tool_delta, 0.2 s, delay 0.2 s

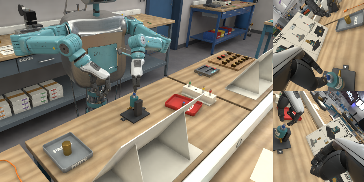R -129 454 800, 0 100 0, 98 0 -21, 4, tips 15 35 124, 24 53 126, 6 54 125. L 10 511 956, 0 100 0, -9 0 100, 6, tips 16 -32 124, 15 -61 126, 7 -45 63. Base. Camera 660, 2 48 88, 100 -3 0

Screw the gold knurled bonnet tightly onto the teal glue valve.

R602557510500500519496t501504499i499498499m500498499 L425521462500500511514t499509500i499490500m500501508 B500500500
